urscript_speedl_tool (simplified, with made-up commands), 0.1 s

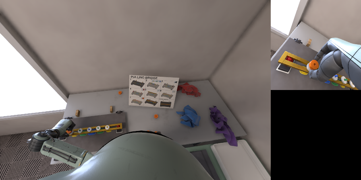R -474 811 251, 1 100 0, 5 0 100, 23, tips 19 27 149, 19 86 150, 8 53 89, -14 49 79. Base. Head 10 53. Camera 948, 0 80 61, 100 0 0

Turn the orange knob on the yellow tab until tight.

speedl(in_tool([0.001, -0.004, 0.000, 0.01, 0.01, -1.39]), a=5)
rq_move(204)
set_thumb([0.000, 0.000, 0.000])
set_index([0.000, 0.000, 0.000])
set_middle([0.000, 0.000, 0.000])
set_ring([0.000, 0.000, 0.000])
set_base([0.000, 0.000, 0.00])
set_head([0.00, 0.00])
